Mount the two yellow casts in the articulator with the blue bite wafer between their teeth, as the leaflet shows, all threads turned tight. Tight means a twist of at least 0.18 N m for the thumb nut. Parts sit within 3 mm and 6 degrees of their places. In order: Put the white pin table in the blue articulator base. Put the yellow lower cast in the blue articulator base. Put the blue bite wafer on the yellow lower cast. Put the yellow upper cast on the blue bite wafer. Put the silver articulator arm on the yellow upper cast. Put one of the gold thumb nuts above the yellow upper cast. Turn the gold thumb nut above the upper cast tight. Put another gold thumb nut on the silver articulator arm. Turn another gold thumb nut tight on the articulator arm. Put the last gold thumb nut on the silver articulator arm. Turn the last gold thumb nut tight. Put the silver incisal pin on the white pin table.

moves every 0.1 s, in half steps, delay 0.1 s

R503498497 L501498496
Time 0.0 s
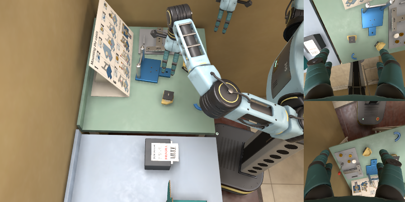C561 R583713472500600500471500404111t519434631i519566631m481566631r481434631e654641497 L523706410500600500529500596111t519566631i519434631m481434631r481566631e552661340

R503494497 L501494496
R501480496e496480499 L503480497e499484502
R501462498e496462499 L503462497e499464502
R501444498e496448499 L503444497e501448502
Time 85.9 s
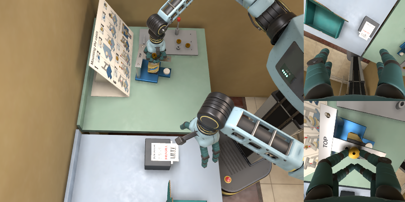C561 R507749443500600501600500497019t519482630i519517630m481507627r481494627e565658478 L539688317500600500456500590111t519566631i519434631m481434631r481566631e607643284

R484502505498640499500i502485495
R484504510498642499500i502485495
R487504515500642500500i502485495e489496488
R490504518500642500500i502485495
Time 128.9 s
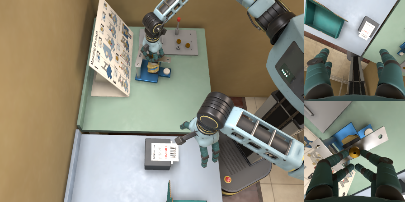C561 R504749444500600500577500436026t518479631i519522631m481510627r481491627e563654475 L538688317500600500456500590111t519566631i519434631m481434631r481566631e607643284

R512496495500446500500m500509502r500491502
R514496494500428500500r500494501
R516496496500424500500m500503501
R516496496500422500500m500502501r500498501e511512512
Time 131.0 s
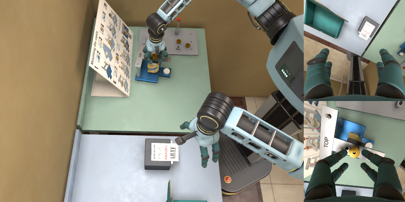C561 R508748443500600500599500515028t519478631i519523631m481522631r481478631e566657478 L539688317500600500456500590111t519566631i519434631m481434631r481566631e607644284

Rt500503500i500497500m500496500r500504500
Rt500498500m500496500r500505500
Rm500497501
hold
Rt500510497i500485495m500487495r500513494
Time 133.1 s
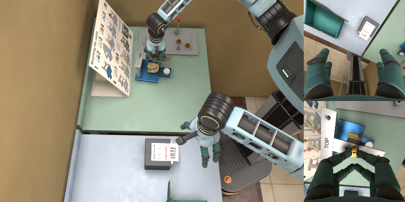C561 R507748443500600501600500509008t519487628i519512628m481505627r481496627e565656478 L539688317500600500456500590111t519566631i519434631m481434631r481566631e607644285

R500512500498536499500
R498512499498538499500
R498512501498538499500
R498512501498540499500
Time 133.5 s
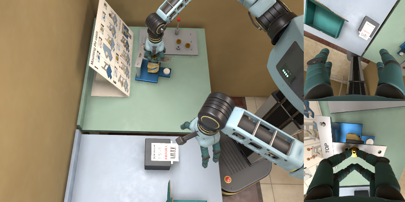C561 R506748443500600501599500486008t519487628i519512628m481505627r481496627e564655477 L539688317500600500456500590111t519566631i519434631m481434631r481566631e607644284

R498512501498540499500
R499512502498538499500
R499512502498532499500
R501512502498524499500
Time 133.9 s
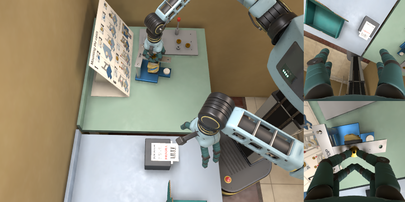C561 R505748443500600501595500468008t519487628i519512628m481505627r481496627e563654476 L539688317500600500456500590111t519566631i519434631m481434631r481566631e607644285

R502500501500496500500
hold
hold
hold
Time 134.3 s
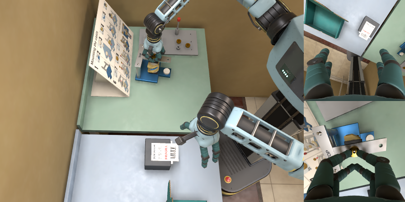C561 R505748443500600501595500467008t519488628i519512629m481505627r481496627e563654476 L539688317500600500456500590111t519566631i519434631m481434631r481566631e607644284

hold
R502500501498514501500
R499500502498528501500i500470482m500476484r500524484
R499500504498536501500
R499500504499536502500
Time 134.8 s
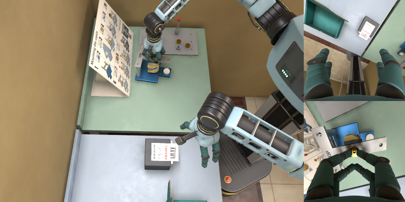C561 R505748444500600500591500459008t518488628i519512629m481505627r481496627e563654476 L539688317500600500456500590111t519566631i519434631m481434631r481566631e607643284

R499502502499526502500t500518491i500471482
Rm500477485r500523485
hold
hold
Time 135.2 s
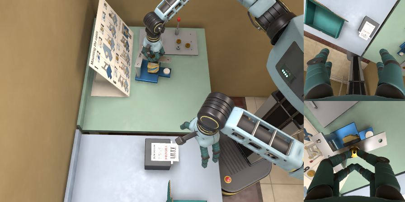C561 R505747444500600500585500448008t517488628i519513629m481505627r481495627e563654476 L539688317500600500456500590111t519566631i519434631m481434631r481566631e607643284

hold
R502498499500500500500
hold
hold
hold
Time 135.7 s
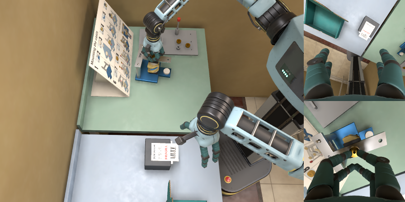C561 R505747444500600500586500448008t517488628i519513629m481505627r481495627e563654476 L539688317500600500456500590111t519566631i519434631m481434631r481566631e607644284

R504498499500500500500
hold
Rm500478485r500522485
Rm500479485r500521485
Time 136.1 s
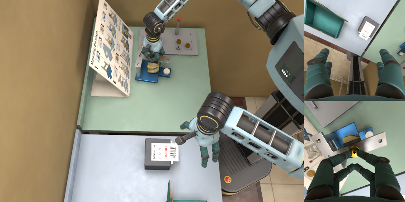C561 R505747444500600500586500449008t518488628i519512629m481505627r481495627e563654476 L539688317500600500456500590111t519566631i519434631m481434631r481566631e607643284

Rt501517492i500472484m500480486r500520486
R502500499499502502500t501510496i500481491m500490493r500510493
Rt501497501i500499499m500509501r500490502
R502500501t501489503i500511502m500521504r500477505
Rt501487502i500513502m500521504r500477504
R502500501500500500500t501485502i500515502r500483503
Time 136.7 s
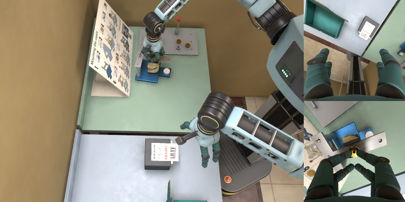C561 R505747444500600500586500448014t518484630i519515629m481516629r481484629e563654476 L539688317500600500456500590111t519566631i519434631m481434631r481566631e607644284

R502500501500498500500t500492501i500511501m500507501r500493501
Rt500499501i500503501
Rt500502500i500499500m500500501r500501500
R505496497500498500500m500499500r500501500
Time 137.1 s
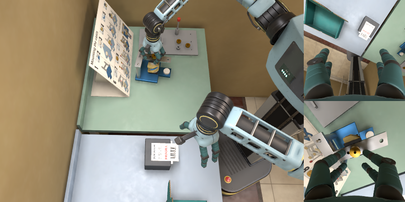C561 R504748444500600500586500449037t519474631i519527631m481527631r481473631e563654476 L538688317500600500456500590111t519566631i519434631m481434631r481566631e607643284

R504490499
R504470499500500500500r500501500
R509448505m500499500
R524430518500494500500r500501500e554538550
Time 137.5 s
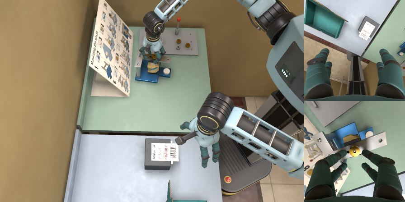C561 R504746444500600500586500450033t519475631i519525631m481526631r481474631e564654476 L539688317500600500456500590111t519566631i519434631m481434631r481566631e607643284

R541426529500482500500m500499500r500501500e578618566
R559432539500474500500r500501500e594686554
R583448559500472500500e606696528
R604464584502474501500e619644515
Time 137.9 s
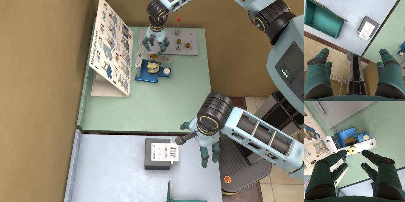C561 R511733449499600498591500459033t519475631i519525631m481525631r481475631e581680487 L539688317500600500456500590111t519566631i519434631m481434631r481566631e607644284

R618480599502476499500e630580519
R625492603504476499500e635542516
R625502603505474497500e636528508
R620516599505472497500
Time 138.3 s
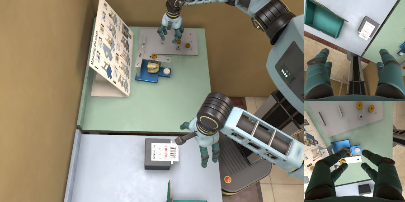C561 R530730465498600498596501473033t519475631i519525631m481525631r481475631e605693489 L539688317500600500456500590111t519566631i519434631m481434631r481566631e607644284

R611536590503470497500
R598558578503474497500e608524474
R578578561502482499500
R558592545
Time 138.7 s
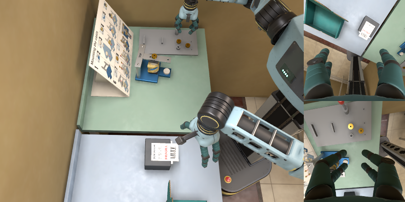C561 R548737480499600499599501489033t519475631i519525631m481525631r481475631e625698485 L539688317500600500456500590111t519566631i519434631m481434631r481566631e607644284

R537602528
R524606516e521534471
R512606508e508544467
R508596500
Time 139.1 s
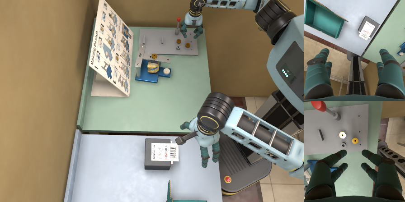C561 R554755485500600499600500492033t519475631i519525631m481525631r481475631e631703480 L539688317500600500456500590111t519566631i519434631m481434631r481566631e607644284

R504574499
R502550499
hold
R502508499
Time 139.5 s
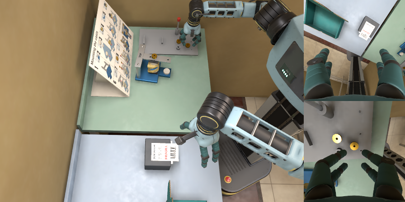C561 R554767485500600500600500492033t519475631i519525631m481525631r481475631e630706478 L539688317500600500456500590111t519566631i519434631m481434631r481566631e607644284

R502500499500500500500
hold
R502498499
hold
hold
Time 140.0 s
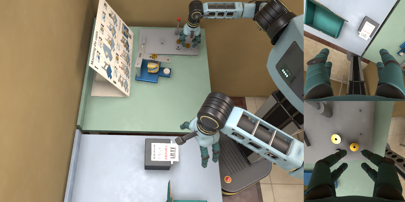C561 R554768485500600500600500492033t519475631i519525631m481525631r481475631e630706478 L539688317500600500456500590111t519566631i519434631m481434631r481566631e607644284

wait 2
R504520499
R504542501
R504554501
R504548499
R504532499
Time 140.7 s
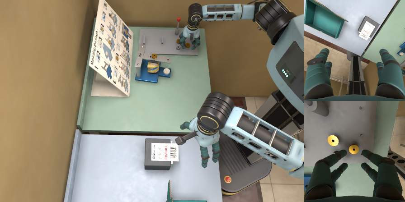C561 R554775485500600499600500492033t519475631i519525631m481525631r481475631e629707477 L539688317500600500456500590111t519566631i519434631m481434631r481566631e607644284

hold
hold
hold
hold
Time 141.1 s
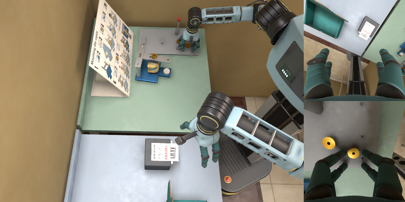C561 R554778485500600500600500492033t519475631i519525631m481525631r481475631e629708477 L539688317500600500456500590111t519566631i519434631m481434631r481566631e607644284

hold
hold
R501498498
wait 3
R501500498t500505500i500495500m500494500r500505500
Rt500502500i500498500m500498500r500502500
Rt500505499i500493498m500493498r500507498
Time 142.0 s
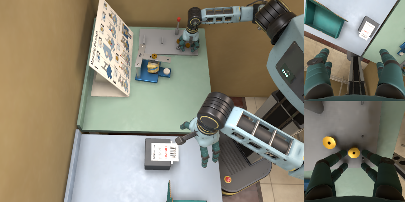C561 R554778485500600500600500492028t519478631i519522631m481522631r481478631e629708477 L539688317500600500456500590111t519566631i519434631m481434631r481566631e607644284

Rt500505500i500496500m500495500r500505500
Rt500504500
Rt500498501i500502501
Rm500497500r500503500
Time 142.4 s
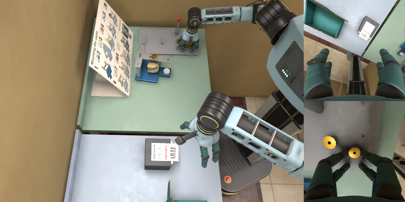C561 R554778485500600500600500492023t519481631i519521631m481518631r481482631e629708477 L539688317500600500456500590111t519566631i519434631m481434631r481566631e607644284

R502494499500498500500t500502499i500497499
R502476499500490500500t500508498i500490497m500492497r500508497
R500450500500474500500t500512496i500484495m500487495r500513495
R496426499500442500500t500511496i500484494m500487494r500513494e499472523
